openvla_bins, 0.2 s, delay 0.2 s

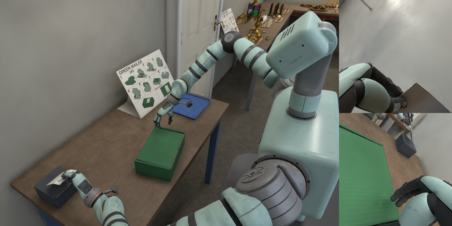R -26 54 1095, -1 81 58, -89 27 -38, 43, tips 13 12 105, 18 66 106, 4 67 106. L -361 227 799, -84 -2 54, 27 85 44, 0, tips 13 -34 104, 17 -43 106, 3 -44 105. Base. Camera 804, 0 -81 -58

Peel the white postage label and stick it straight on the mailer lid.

128 128 128 128 128 128 135 128 128 128 128 128 128 128 128 128 132 125 129 128 128 128 1 127 128 129 128 127 129 129 129 128 128 128 128
